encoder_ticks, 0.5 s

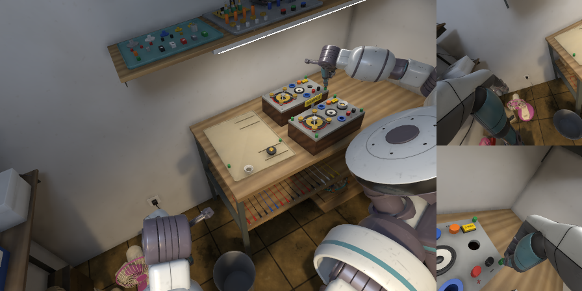R joints 145 82 -99 103 52 -102 91, 672 -685 161, 2 -9 -100, 21 -97 9, 0, tips 21 47 154, 25 62 154, 9 55 88. L joints 38 82 42 129 88 -98 33, 513 456 293, 0 0 -100, -100 0 0, 119, tips 21 14 152, 30 -130 154, 6 -130 154. Torso joints 271. Base. Camera 130 503 944, 59 -42 -69, -69 -71 -16
3692,2977,927,3215,2637,886,3085,0,21,47,154,25,62,154,9,55,88,2476,2977,2522,3514,3051,928,2429,119,21,14,152,30,-130,154,6,-130,154,271,0,0,2048

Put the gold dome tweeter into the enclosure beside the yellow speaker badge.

3696,2974,935,3212,2639,876,3077,0,22,52,153,25,64,155,9,55,91,2476,2977,2522,3514,3050,928,2429,119,21,14,152,30,-130,154,6,-130,154,271,0,0,2048
